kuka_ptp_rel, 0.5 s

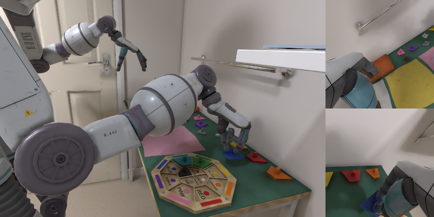R joints 29 13 -28 95 -17 -94 70, 690 -178 814, 4 -2 -100, 68 -73 4, 0, tips 22 46 153, 24 73 154, 9 56 79. L joints -10 45 23 137 44 -83 19, 435 416 1015, 0 0 -100, -100 0 0, 119, tips 21 14 152, 30 -130 154, 6 -130 154. Torso joints 558. Base. Camera 302 -633 1128, 28 91 -31, 96 -29 3

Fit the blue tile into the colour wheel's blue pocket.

R: PTP_REL {A1 -4.68, A2 7.02, A3 -0.79, A4 8.26, A5 9.95, A6 9.49, A7 -11.39}
R: GRIP(0.6)
